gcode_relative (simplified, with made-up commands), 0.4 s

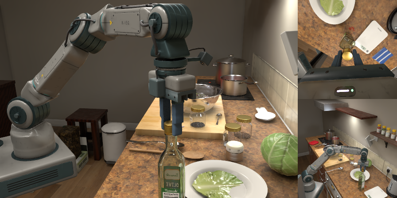R 256 -572 282, 0 0 -100, -5 -100 0, 32. Camera -95 -1023 515, 52 80 -28, 83 -55 -3

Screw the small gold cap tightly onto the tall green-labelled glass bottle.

G91 G1 X-0.8 Y-0.6 Z0.2 A0.2 B-0.1 C-10.6 S21.4
